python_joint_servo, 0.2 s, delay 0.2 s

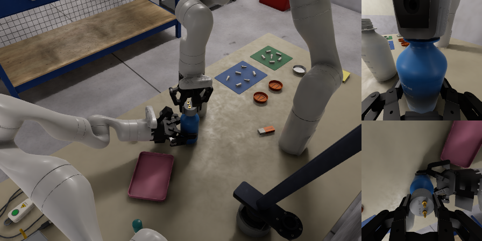R joints -1 30 -55 113 30 54 72, 344 -97 162, 0 0 -100, 61 79 0, 44. L joints -5 80 -42 97 -44 45 146, 347 -95 54, -48 -84 -26, -87 50 0, 63. Camera -80 389 796, 47 -49 -74, -72 -69 0
right.servo_j([-0.009, 0.517, -0.968, 1.965, 0.531, 0.934, 1.262])
right.gripper.move(0.044)
left.servo_j([-0.091, 1.389, -0.728, 1.691, -0.760, 0.782, 2.552])
left.gripper.move(0.063)

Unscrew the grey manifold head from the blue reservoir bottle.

right.servo_j([-0.076, 0.588, -1.104, 1.957, 0.630, 0.994, 1.672])
right.gripper.move(0.034)
left.servo_j([-0.091, 1.390, -0.728, 1.690, -0.759, 0.784, 2.551])
left.gripper.move(0.054)
